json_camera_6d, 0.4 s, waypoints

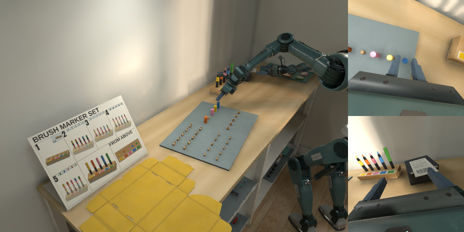R 616 -328 1822, -87 -8 48, 46 -47 75, 110. L 272 -110 1525, -43 61 67, 50 -46 73, 30. Base. Camera 795, 0 -85 -53
{"right": {"position": [0.616, -0.328, 1.822], "rotation": [-0.166, -0.877, -0.450, 0.460, -0.473, 0.752], "gripper": 0.110}, "left": {"position": [0.272, -0.110, 1.525], "rotation": [-0.756, -0.647, 0.103, 0.497, -0.464, 0.734], "gripper": 0.030}, "base": [0.000, 0.000, 0.000]}

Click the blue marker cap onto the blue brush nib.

{"right": {"position": [0.616, -0.329, 1.822], "rotation": [-0.166, -0.877, -0.451, 0.460, -0.473, 0.752], "gripper": 0.110}, "left": {"position": [0.272, -0.075, 1.547], "rotation": [-0.759, -0.643, 0.103, 0.489, -0.458, 0.742], "gripper": 0.030}, "base": [0.000, 0.000, 0.000]}
